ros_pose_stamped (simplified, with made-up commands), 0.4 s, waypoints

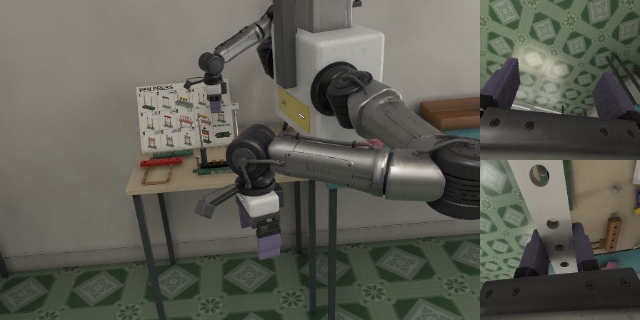R 180 -539 1026, -2 -5 -100, -27 -96 5, 32. L 340 420 1120, 0 0 -100, 0 -100 0, 94. Base. Camera 545 1091 1628, -23 -86 -45, -95 30 -8
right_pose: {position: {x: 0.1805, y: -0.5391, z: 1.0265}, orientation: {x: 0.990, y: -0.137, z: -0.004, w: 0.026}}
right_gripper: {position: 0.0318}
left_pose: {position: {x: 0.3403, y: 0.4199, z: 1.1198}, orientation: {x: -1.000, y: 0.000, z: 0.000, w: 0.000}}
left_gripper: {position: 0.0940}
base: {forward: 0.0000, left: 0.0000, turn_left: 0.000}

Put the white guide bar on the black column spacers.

right_pose: {position: {x: 0.1802, y: -0.5388, z: 0.9194}, orientation: {x: 0.990, y: -0.137, z: -0.004, w: 0.027}}
right_gripper: {position: 0.0001}
left_pose: {position: {x: 0.3403, y: 0.4198, z: 1.1198}, orientation: {x: -1.000, y: 0.000, z: 0.000, w: 0.000}}
base: {forward: -0.0001, left: 0.0000, turn_left: 0.000}
